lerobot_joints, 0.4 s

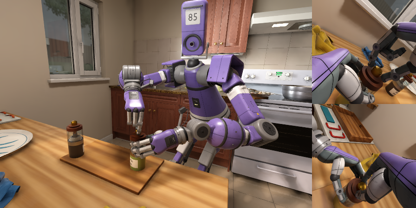R joints 106 6 -66 72 70 -68 -2, 584 134 163, 1 2 -100, 47 88 2, 12, tips 16 28 125, 15 66 126, 7 44 70, -10 42 62. L joints 44 43 -23 110 40 -27 84, 583 138 114, 37 -86 -34, -92 -40 0, 51, tips 15 -13 124, 21 -77 125, 4 -79 125, -12 -77 122. Torso joints 372. Base. Camera 871 561 368, -64 -74 -21, -76 65 3
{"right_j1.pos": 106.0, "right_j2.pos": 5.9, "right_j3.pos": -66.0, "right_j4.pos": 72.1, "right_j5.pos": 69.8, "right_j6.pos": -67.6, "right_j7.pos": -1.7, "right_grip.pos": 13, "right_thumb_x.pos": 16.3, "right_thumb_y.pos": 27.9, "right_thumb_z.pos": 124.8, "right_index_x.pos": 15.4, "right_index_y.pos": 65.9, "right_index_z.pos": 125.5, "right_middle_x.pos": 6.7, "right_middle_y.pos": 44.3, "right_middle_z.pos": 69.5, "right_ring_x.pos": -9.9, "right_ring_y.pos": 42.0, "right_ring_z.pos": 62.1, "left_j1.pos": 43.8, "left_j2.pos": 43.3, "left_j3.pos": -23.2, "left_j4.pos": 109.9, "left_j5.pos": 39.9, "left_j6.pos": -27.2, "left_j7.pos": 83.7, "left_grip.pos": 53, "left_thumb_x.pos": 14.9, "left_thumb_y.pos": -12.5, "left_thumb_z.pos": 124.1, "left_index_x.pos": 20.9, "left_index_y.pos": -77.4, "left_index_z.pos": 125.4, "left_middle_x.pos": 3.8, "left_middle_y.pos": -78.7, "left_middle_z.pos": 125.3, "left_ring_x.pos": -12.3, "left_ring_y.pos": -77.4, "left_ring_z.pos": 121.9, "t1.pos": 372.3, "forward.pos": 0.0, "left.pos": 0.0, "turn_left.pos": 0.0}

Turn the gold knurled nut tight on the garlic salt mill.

{"right_j1.pos": 106.0, "right_j2.pos": 5.9, "right_j3.pos": -66.0, "right_j4.pos": 72.1, "right_j5.pos": 69.7, "right_j6.pos": -67.6, "right_j7.pos": -1.7, "right_grip.pos": 1, "right_thumb_x.pos": 1.6, "right_thumb_y.pos": 36.0, "right_thumb_z.pos": 124.4, "right_index_x.pos": 28.8, "right_index_y.pos": 57.6, "right_index_z.pos": 125.0, "right_middle_x.pos": 6.6, "right_middle_y.pos": 44.2, "right_middle_z.pos": 69.6, "right_ring_x.pos": -9.9, "right_ring_y.pos": 41.9, "right_ring_z.pos": 62.2, "left_j1.pos": 43.8, "left_j2.pos": 43.3, "left_j3.pos": -23.1, "left_j4.pos": 109.9, "left_j5.pos": 39.9, "left_j6.pos": -27.2, "left_j7.pos": 83.7, "left_grip.pos": 38, "left_thumb_x.pos": 18.4, "left_thumb_y.pos": -56.4, "left_thumb_z.pos": 111.4, "left_index_x.pos": 20.2, "left_index_y.pos": -52.9, "left_index_z.pos": 119.3, "left_middle_x.pos": 4.2, "left_middle_y.pos": -65.6, "left_middle_z.pos": 122.2, "left_ring_x.pos": -12.1, "left_ring_y.pos": -71.2, "left_ring_z.pos": 121.3, "t1.pos": 372.3, "forward.pos": 0.0, "left.pos": -0.2, "turn_left.pos": 0.0}
